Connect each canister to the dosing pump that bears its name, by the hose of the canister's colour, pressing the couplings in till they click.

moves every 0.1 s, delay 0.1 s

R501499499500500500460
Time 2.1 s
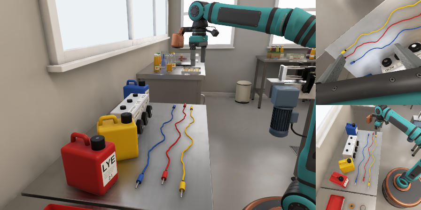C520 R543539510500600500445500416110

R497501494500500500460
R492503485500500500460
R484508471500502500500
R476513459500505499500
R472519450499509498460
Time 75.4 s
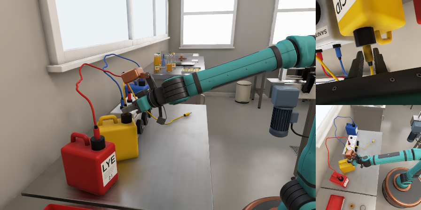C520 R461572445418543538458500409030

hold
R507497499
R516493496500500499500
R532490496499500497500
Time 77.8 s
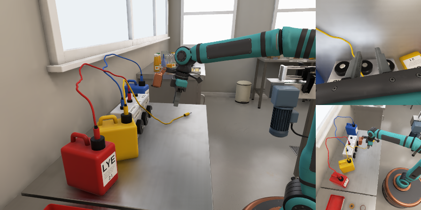C520 R515585493482598499504500400030

R510512541503483483500
R510512541504483483500
R510513541505483483500
R511513541506483484500
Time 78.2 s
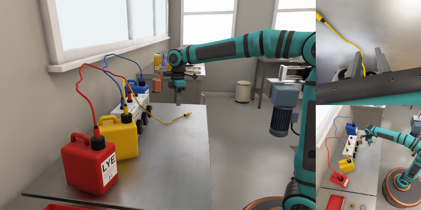C520 R518589507501600500523500403030

R512514541507483484500
R512514540508483484500
R512515539508483485500
R513517540509482486500
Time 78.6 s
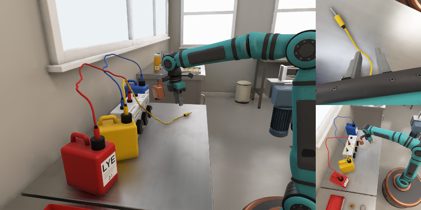C520 R522594520518598508542500409030

R514520542509482487500
R516523543509482488500
R518528542508484490500
R518530538506487493500
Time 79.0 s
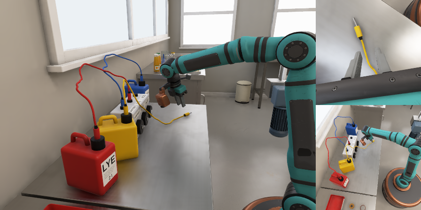C520 R528602535531592523561500421030

R516528529
R512523518502496498500
R507514509
hold
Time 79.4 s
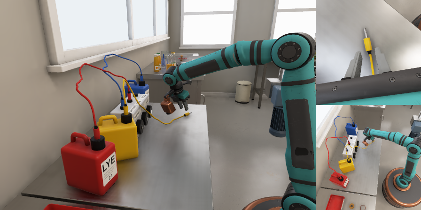C520 R532611543532590528566499425030

hold
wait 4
R500498498
hold
hold
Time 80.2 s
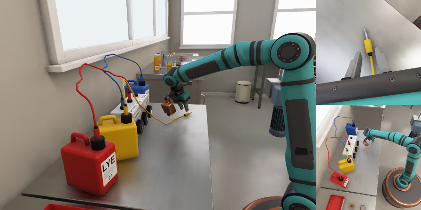C520 R533611543532590528566500425030

hold
R503506501
R505513503501500500500
R508520506
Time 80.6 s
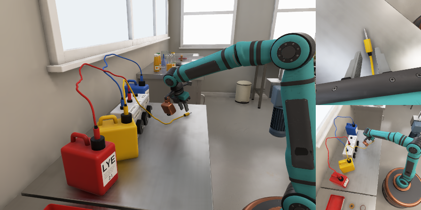C520 R533612543532590528566500425030

R508521507
R507518506501500500500
R506514504
R504509502
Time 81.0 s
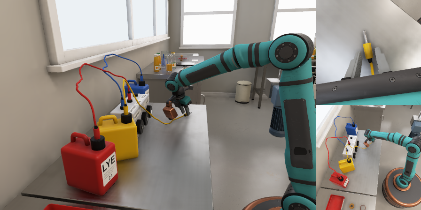C520 R535620546533590529566500425030

hold
R501501501
hold
R501499500500500500470
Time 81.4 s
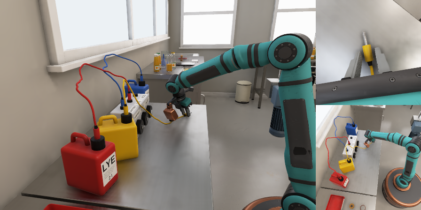C520 R536621546532590530566501425030

hold
hold
hold
R500496498
R499491498
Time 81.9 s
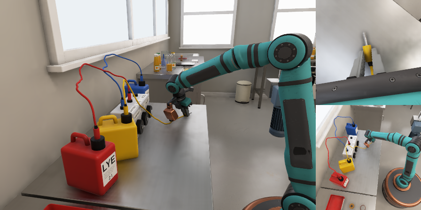C520 R536621546533590529566500425016

R498484497
R497477496
R497478496
R498484496
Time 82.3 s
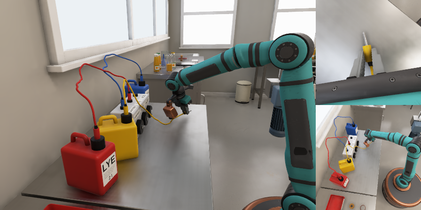C520 R535615545532590529567500425016

hold
hold
hold
R499488499
R496477499498500502500
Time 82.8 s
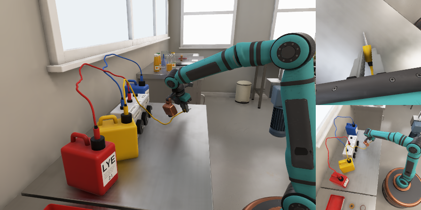C520 R535614545533590529566500425016

R488463497495500506500
R481456496490500510500
R475455495487500513500
R473458495485500516500
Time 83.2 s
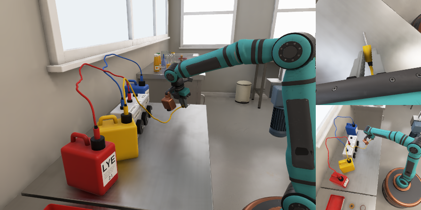C520 R532605544528593526566501425016

R472463494484500517500
R472465494483500518500
R471467494483500518500
R471468495483500517500
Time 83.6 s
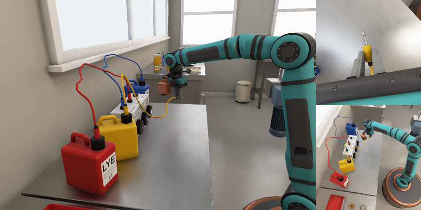C520 R523592543510599509566500425016

R470469495483500517500
R470469495483500517500
R469470494483500518500
R468470494484500518500
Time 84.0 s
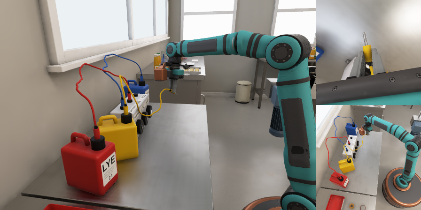C520 R513582542490599491566500425016

R467472493483500518500
R466473493483500518500
R465474492483500518500
R465476492483500518500
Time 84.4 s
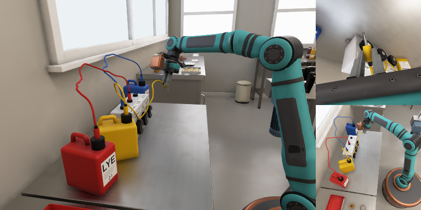C520 R502573541471592474566500425016

R464478490483500518500
R463480489483500518500
R461483488483500518500
R460486487483500518500
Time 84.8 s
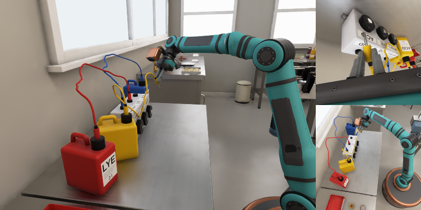C520 R490566539453578458566500425016

R458489486483500518500
R457493485484500517500
R455498483486500516500
R455503482488501513500
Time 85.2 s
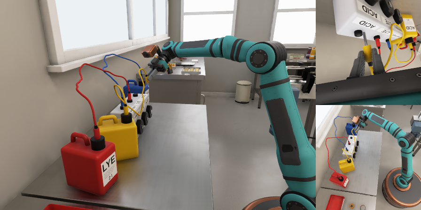C520 R475562535438556445567500425016

R463509483492501509500
R473511486495500505500
R486509491
R494505495499500501500
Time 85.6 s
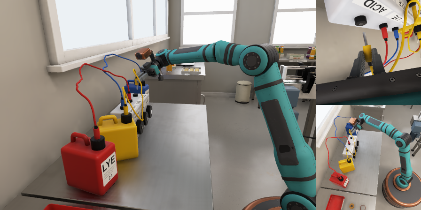C520 R463565531433544441566500425016

hold
hold
hold
hold
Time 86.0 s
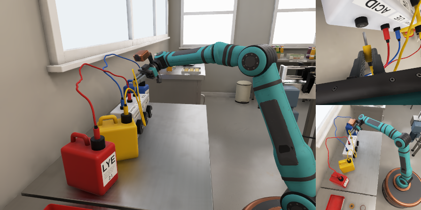C520 R462567530432543440566500425016

hold
hold
hold
hold
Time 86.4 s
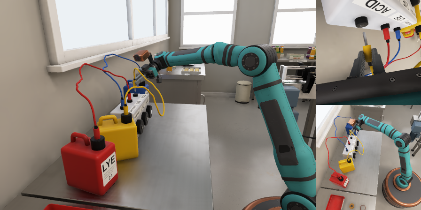C520 R462567530432543440566500425016

hold
hold
hold
hold
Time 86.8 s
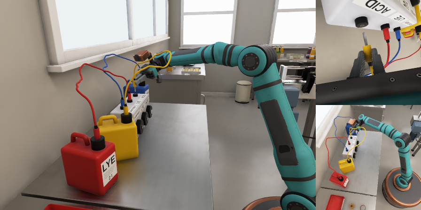C520 R462567530432543440566500425016

hold
hold
R501499499
R500503499
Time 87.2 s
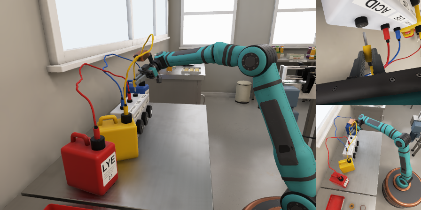C520 R462567530432543440566500425016

R500507499
R500512499
R500515499
R500517498
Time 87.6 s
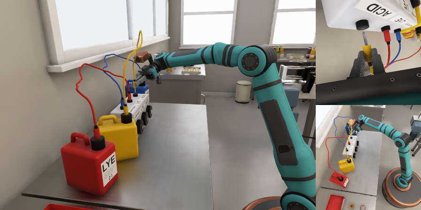C520 R462569530432543440566500425016

R500518498
R500516499501500499500
R500514499
R499514499501500497500
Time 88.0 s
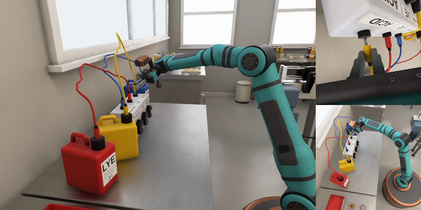C520 R462573530432543440566501425016

R499511499
R499512499
R499513499
R499514499501500497500
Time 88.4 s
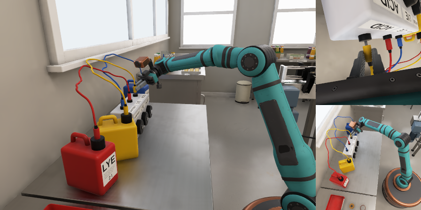C520 R462575530432543440566500425016

R499515499
R499518499
R499520499
R499516499
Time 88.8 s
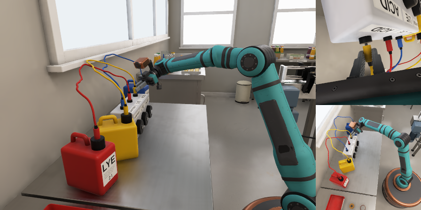C520 R461577530432543440566499425016

hold
R500507499501500498500
R500501499501500499500
R500499499501500500500
R501497498
hold
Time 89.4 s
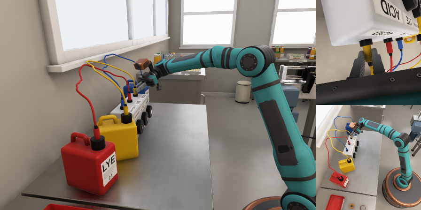C520 R461578530432543440566500425016

hold
hold
R501497499
R501497499500500500514
hold
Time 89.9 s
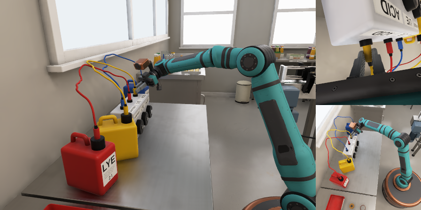C520 R461578530432543440566500425016

hold
hold
hold
R505495503
R512490510
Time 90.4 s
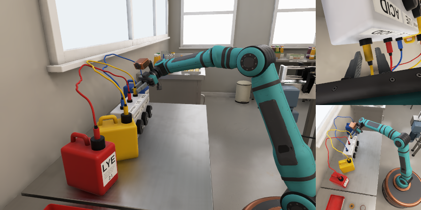C520 R462577530432543440566500425030

R524482521
R534474531
R540469537
R540467537
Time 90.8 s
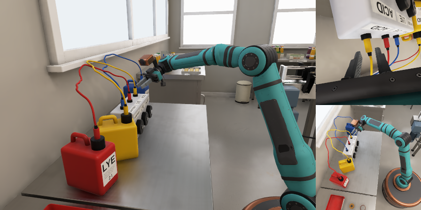C520 R471570539432543440566500425030

R534471531
R526476523
R516484514
R508491506
